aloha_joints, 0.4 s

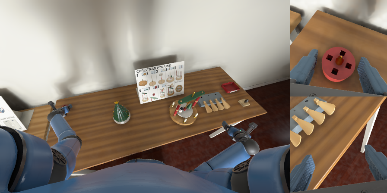R joints 60 -6 111 27 -63 144, 393 -567 113, 68 -35 -64, -45 -89 0, 94. L joints 53 26 53 30 -35 140, 526 699 23, 66 40 -64, 52 -86 0, 76. Torso joints 750. Base. Head 3 54. Camera 103 3 826, 58 3 -81, 5 -100 0
[0.922, 0.452, 0.923, 0.522, -0.603, 2.449, 0.80, 1.039, -0.098, 1.934, 0.480, -1.101, 2.518, 1.00, 0.750, 0.000, 0.000, 0.000, 0.052, 0.949]

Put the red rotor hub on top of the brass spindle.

[0.923, 0.453, 0.923, 0.522, -0.604, 2.449, 0.38, 1.039, -0.098, 1.934, 0.480, -1.101, 2.517, 1.00, 0.750, 0.000, 0.000, 0.000, 0.051, 0.949]
